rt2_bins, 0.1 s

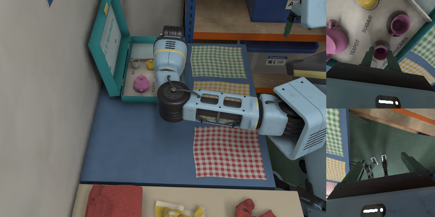R 478 -140 166, 0 0 -100, 0 -100 0, 110. L 573 386 41, 6 -1 -100, -13 -99 0, 38. Base. Camera -296 833 948, 60 -28 -75, -43 -90 0

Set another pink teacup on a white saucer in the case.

0 128 128 128 128 128 128 0 128 128 126 128 128 128 173 128 128 128
